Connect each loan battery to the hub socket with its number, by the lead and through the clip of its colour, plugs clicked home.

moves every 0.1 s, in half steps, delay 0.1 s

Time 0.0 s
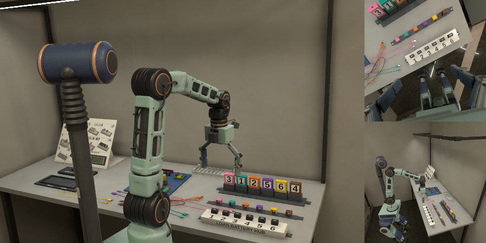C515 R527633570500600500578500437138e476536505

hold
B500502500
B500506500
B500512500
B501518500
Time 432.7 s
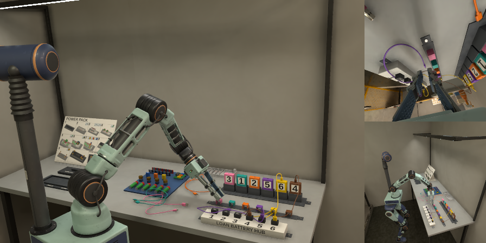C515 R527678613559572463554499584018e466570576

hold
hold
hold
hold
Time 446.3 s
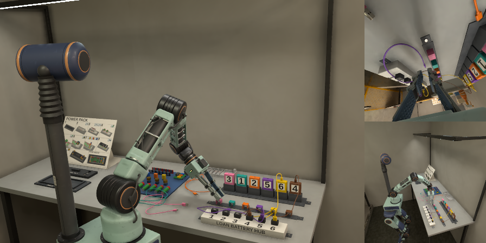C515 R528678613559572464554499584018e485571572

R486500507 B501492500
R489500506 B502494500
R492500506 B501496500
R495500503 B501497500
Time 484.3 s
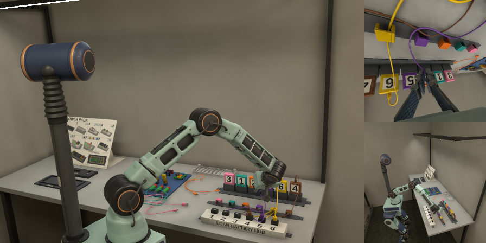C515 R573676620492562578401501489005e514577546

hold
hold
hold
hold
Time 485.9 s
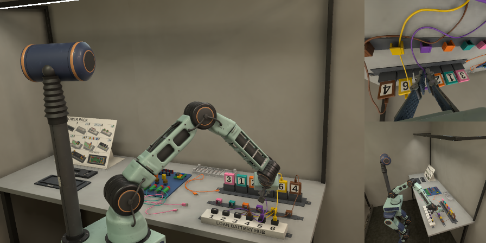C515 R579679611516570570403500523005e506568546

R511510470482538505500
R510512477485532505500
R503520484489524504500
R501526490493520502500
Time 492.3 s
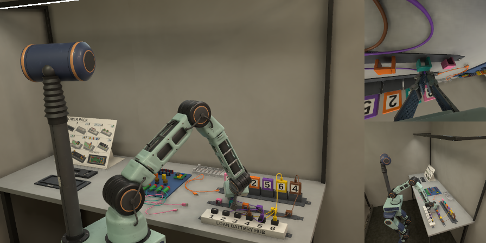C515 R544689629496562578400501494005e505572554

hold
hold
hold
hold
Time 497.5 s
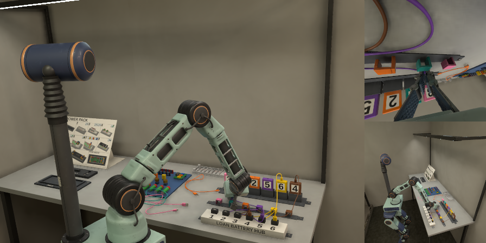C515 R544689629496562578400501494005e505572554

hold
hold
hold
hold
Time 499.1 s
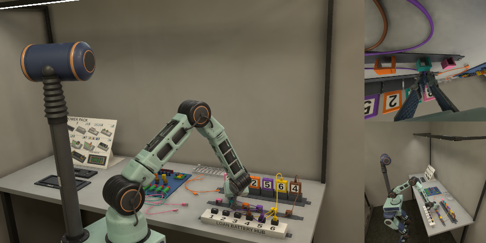C515 R544689629496562578400501494005e505572554

hold
hold
hold
hold
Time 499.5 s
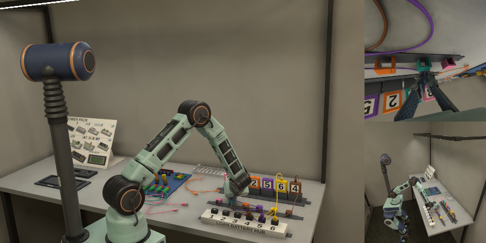C515 R544689629496562578400501494005e505572554

hold
hold
hold
hold
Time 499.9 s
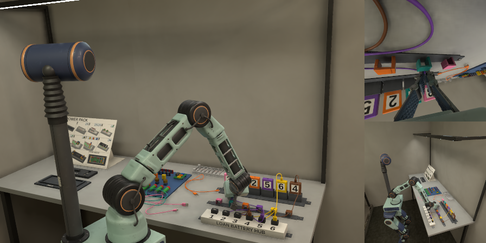C515 R544689629496562578400501494005e505572554

hold
hold
hold
hold
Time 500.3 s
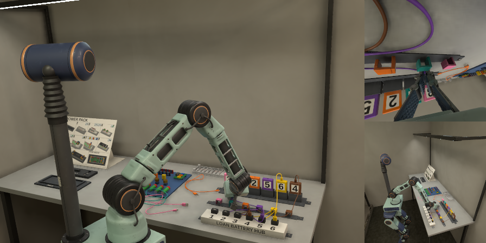C515 R544689629496562578400501494005e505572554

hold
hold
hold
hold
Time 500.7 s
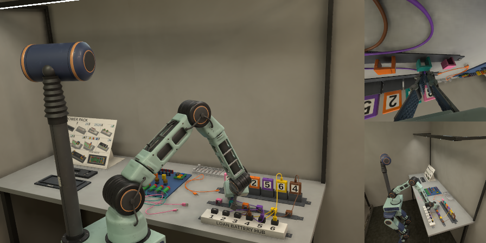C515 R544689629496562578400501494005e505572554

hold
R503488500498498493500
R507474501496494486500
R511454502494486476500
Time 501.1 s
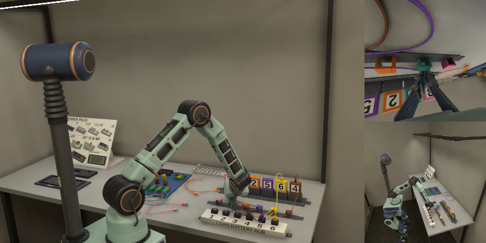C515 R544687629498563578400505493005e503569554

R517438502491482468500
R527426502485478460500
R536422505480474456500
R547426507473474455500
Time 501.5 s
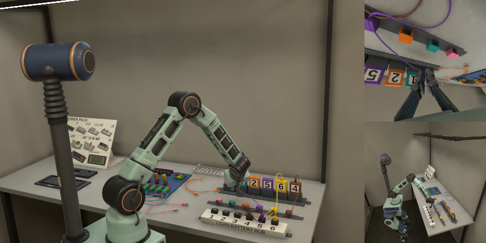C515 R549673630504570572407529477005e492559552

R557432508464476456500
R563440510460478457500
R566452510458478463500
R574466509452478466500
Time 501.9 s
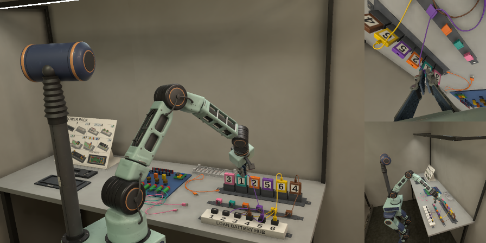C515 R562658631517583553426546450005e483558560

R578482508450478469500
R576498508453480475500e511578576
R570510508456482480500e519594572
R550516507467486487500e515586556
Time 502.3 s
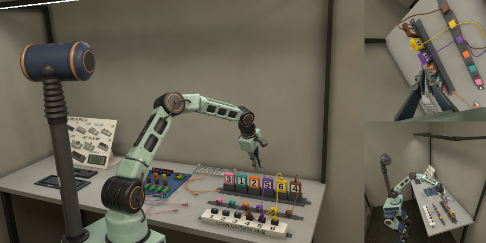C515 R578654633528593524445536425005e485575576

R530516505477490490500e510564538
R517512502485492492500e504540522
R510508501491496495500e502524513
R504504501e500512506
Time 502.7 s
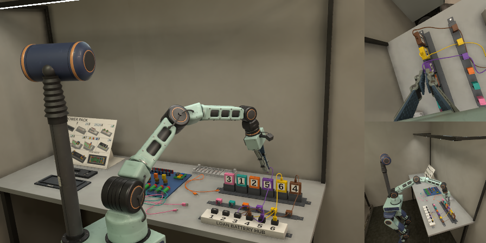C515 R585657634533594510453526416005e487585582

hold
hold
hold
hold
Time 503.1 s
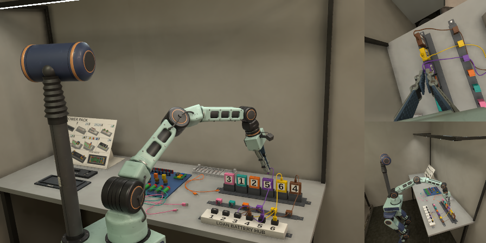C515 R585658634534594510453526415005e487586582

hold
hold
hold
hold
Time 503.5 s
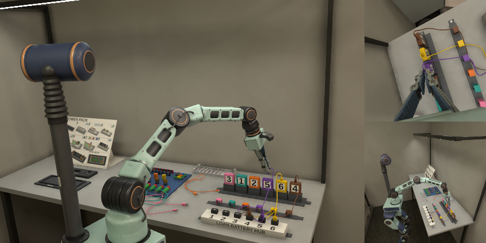C515 R585658634534594510453526415005e487586582

hold
hold
hold
hold
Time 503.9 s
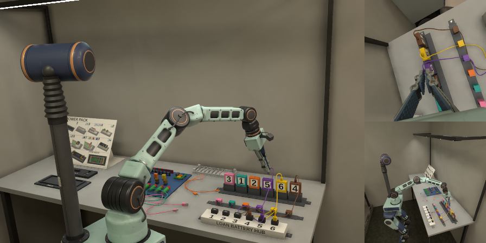C515 R585658634534594510453526415005e487586582

hold
hold
hold
hold
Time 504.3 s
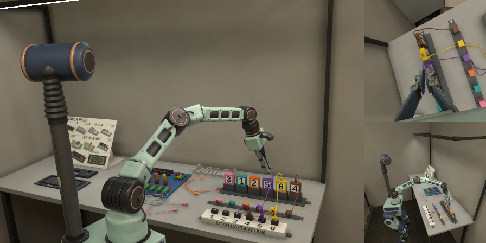C515 R585658634534594510453526415005e487586582

hold
hold
hold
hold
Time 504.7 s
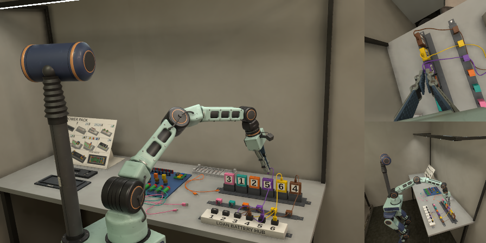C515 R585658634534594510453526415005e487586582

hold
hold
hold
hold
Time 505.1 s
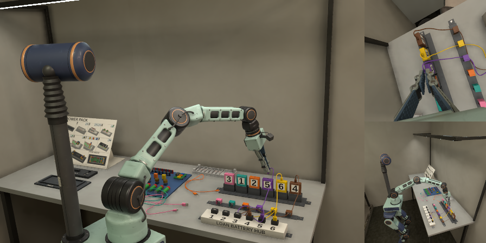C515 R585658634534594510453526415005e487586582

hold
hold
hold
hold
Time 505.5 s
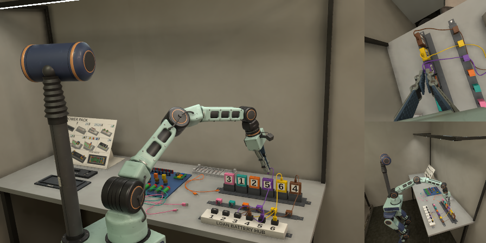C515 R585658634534594510453526415005e487586582

hold
hold
hold
hold
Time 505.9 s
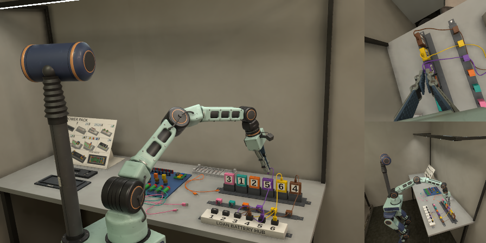C515 R585658634534594510453526415005e487586582

hold
hold
hold
hold
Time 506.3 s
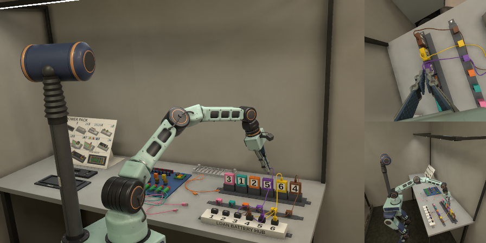C515 R585658634534594510453526415005e487586582

hold
hold
hold
hold
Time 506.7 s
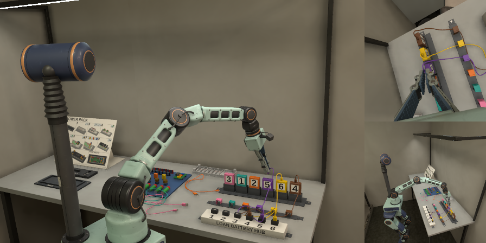C515 R585658634534594510453526415005e487586582

hold
hold
hold
hold
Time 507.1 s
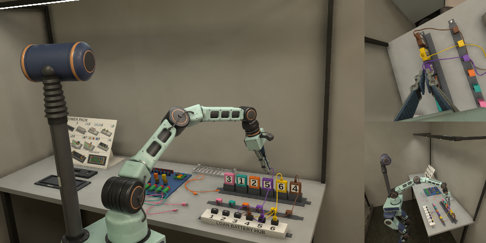C515 R585658634534594510453526415005e487586582

hold
hold
hold
hold
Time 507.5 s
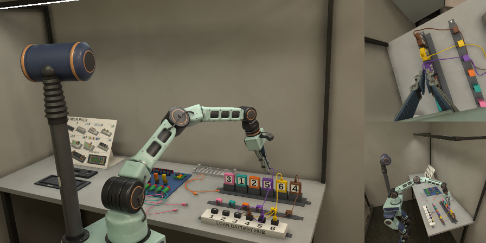C515 R585658634534594510453526415005e487586582

hold
hold
hold
hold
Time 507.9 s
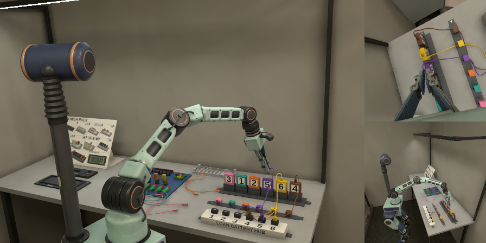C515 R585658634534594510453526415005e487586582

hold
hold
hold
hold
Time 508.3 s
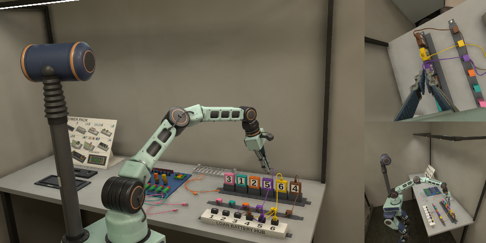C515 R585658634534594510453526415005e487586582

hold
hold
hold
hold
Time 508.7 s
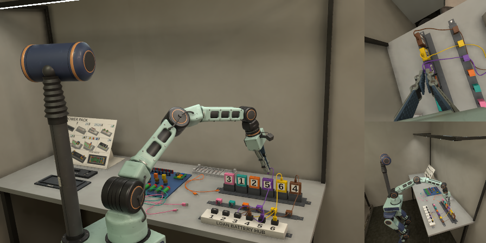C515 R585658634534594510453526415005e487586582

hold
hold
hold
hold
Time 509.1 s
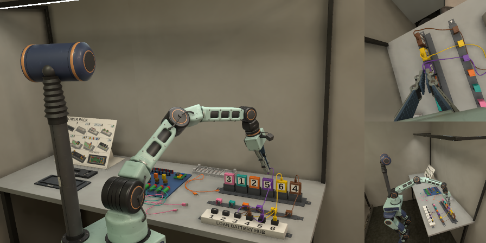C515 R585658634534594510453526415005e487586582

hold
hold
hold
hold
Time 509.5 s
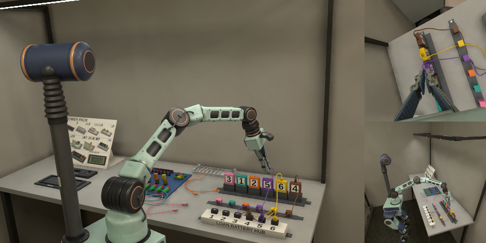C515 R585658634534594510453526415005e487586582

hold
hold
hold
hold
